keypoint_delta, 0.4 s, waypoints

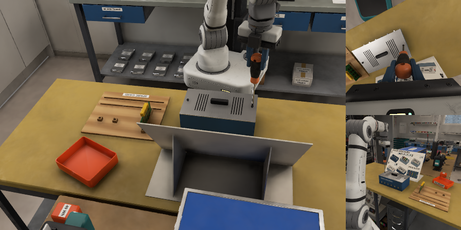R 208 565 832, 1 100 0, 85 -1 -53, 31. Camera 1712, -5 67 74, 100 7 0

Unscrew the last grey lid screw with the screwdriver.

R501496500524501483473501516
